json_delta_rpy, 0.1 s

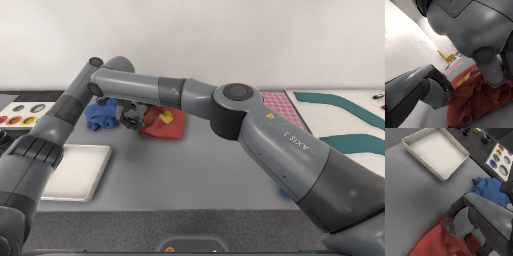R 523 205 838, 1 -51 -86, -1 86 -51, 0, tips 17 41 122, 24 57 124, 6 59 125, -13 53 121. L 647 178 835, 4 -50 -87, 0 87 -50, 0, tips 16 -44 121, 24 -58 125, 6 -58 124, -13 -52 121. Base. Head 0 50. Camera 127 0 1296, 64 0 -77, 0 -100 0

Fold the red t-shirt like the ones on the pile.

{"right": {"position": {"x": 0.4, "y": 0.2, "z": -3.3}, "rotation": {"roll": 1.8, "pitch": 0.0, "yaw": 0.0}, "thumb": {"thumb_x": -0.9, "thumb_y": -5.3, "thumb_z": 4.5}, "index": {"index_x": 0.9, "index_y": 3.3, "index_z": 2.0}, "middle": {"middle_x": 0.0, "middle_y": 1.4, "middle_z": 1.4}}, "left": {"position": {"x": 0.0, "y": 1.1, "z": -2.8}, "rotation": {"roll": 1.7, "pitch": -0.2, "yaw": 0.0}, "thumb": {"thumb_x": -1.6, "thumb_y": 10.0, "thumb_z": 6.0}, "index": {"index_x": 0.5, "index_y": -6.4, "index_z": 3.5}, "middle": {"middle_x": 0.0, "middle_y": -3.9, "middle_z": 2.4}, "ring": {"ring_x": 0.2, "ring_y": -2.2, "ring_z": 0.0}}}
